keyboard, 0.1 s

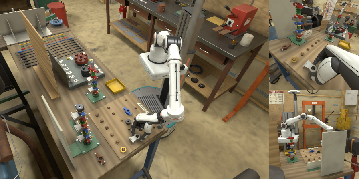R 89 955 566, -24 92 -31, -79 0 61, 14, tips 21 41 176, 22 90 178, 9 62 97, -14 57 87, -30 57 78. Base. Camera 983, 5 71 71, 100 -8 0

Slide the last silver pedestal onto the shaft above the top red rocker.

> r6 x14 middle 0 0 -2 ring 0 0 -1 little 0 0 -1
